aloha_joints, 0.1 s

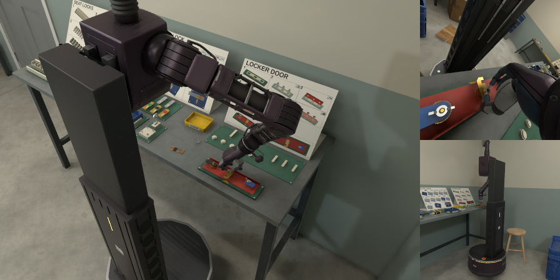R joints 49 50 -110 86 -69 45 64, 264 -198 845, 0 0 -100, -65 76 0, 14, tips 14 21 91, 14 56 92, 6 38 54, -9 35 48, -18 35 44. Torso joints 869. Base. Camera -435 -694 1803, 55 48 -68, 65 -76 0
[0.863, 0.875, -1.917, 1.503, -1.199, 0.780, 1.116, 0.17, 0.014, 0.021, 0.091, 0.014, 0.056, 0.092, 0.006, 0.038, 0.054, -0.009, 0.035, 0.048, -0.018, 0.035, 0.044, 0.869, 0.000, 0.000, 0.000]

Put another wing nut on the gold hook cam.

[0.854, 0.869, -1.914, 1.489, -1.194, 0.778, 1.106, 0.00, 0.014, 0.023, 0.089, 0.015, 0.051, 0.090, 0.006, 0.038, 0.054, -0.009, 0.035, 0.048, -0.018, 0.035, 0.044, 0.869, 0.000, 0.000, 0.000]
